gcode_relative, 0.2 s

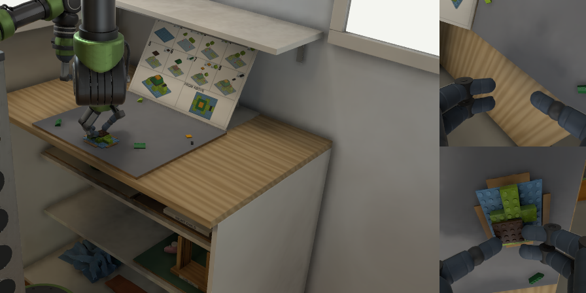R 338 86 26, -2 26 -96, -100 7 4, 19, tips 0 -20 129, 12 18 131, -12 14 130. L 402 250 142, 46 21 -86, -78 -37 -50, 38, tips 0 28 130, 12 -27 131, -12 -26 131. Base. Camera -642 -1063 779, 71 53 -46, 62 -78 8

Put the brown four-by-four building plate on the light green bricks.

T1 G91 G1 X0.0 Y0.0 Z0.0 A0.0 B0.0 C0.0 S24.3
T1 M100 (thumb) 0.0 -4.0 0.2
T1 M100 (index) 0.0 3.1 -0.8
T1 M100 (middle) 0.0 2.8 -0.1
